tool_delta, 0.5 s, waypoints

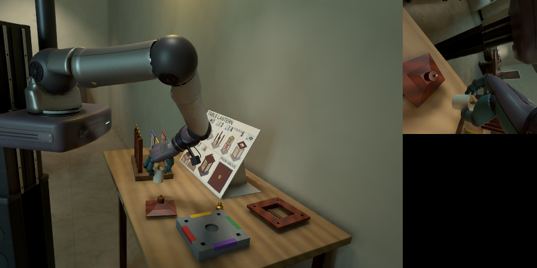R -130 388 905, -17 85 50, -95 -1 -31, 31, tips 15 21 124, 24 67 126, 7 67 125, -10 41 57, -22 41 51. Base. Camera 1294, 2 26 97, 100 -7 0

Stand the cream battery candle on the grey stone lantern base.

R558409455527500542485t503518496i499491498m500492497r500500500l501500500 B500500500
